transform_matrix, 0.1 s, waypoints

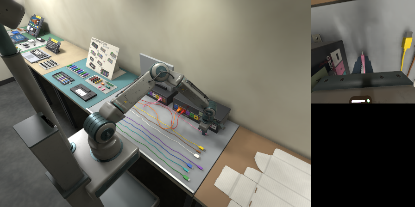R 572 -310 13, 8 0 -100, -100 3 -8, 9. Base. Camera -180 -532 890, 58 49 -66, 64 -77 -1
matrix: -0.026 -0.997 0.076 0.572 -1.000 0.026 -0.003 -0.310 0.001 -0.076 -0.997 0.013; gripper: 0.009
base: 0.000 0.000 0.000

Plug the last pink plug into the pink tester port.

matrix: -0.026 -0.997 0.077 0.572 -1.000 0.026 -0.003 -0.311 0.001 -0.077 -0.997 0.013; gripper: 0.000
